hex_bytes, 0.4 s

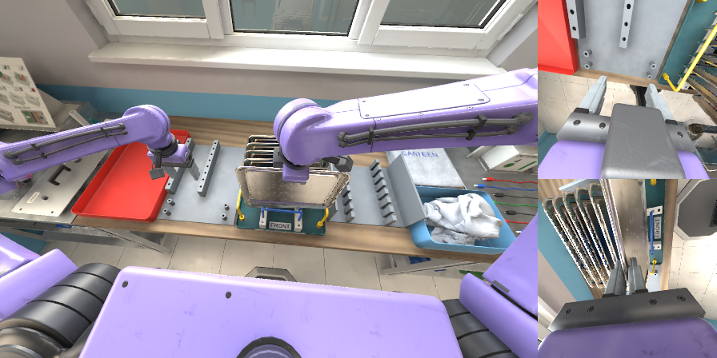R 58 383 259, 3 95 30, -7 31 -95, 11. L -276 491 325, 0 100 0, 100 0 -9, 70. Base. Head 5 58. Camera 1530, 0 85 53, 100 0 0

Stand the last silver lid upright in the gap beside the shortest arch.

7E78B6AAF7D97D7798FEC800800800800800800412800800800800800
